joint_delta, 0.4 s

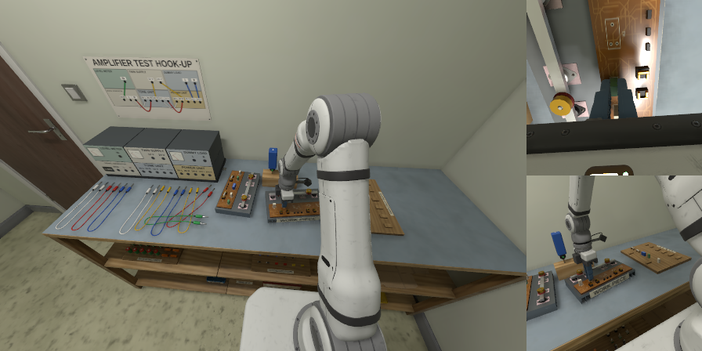R joints -13 31 116 0 33 94, 519 104 62, 0 0 -100, -99 -15 0, 8. Torso joints 531. Base. Camera 6 157 717, 73 6 -68, 9 -100 0

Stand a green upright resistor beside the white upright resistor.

R500501501499498500510 B500500500
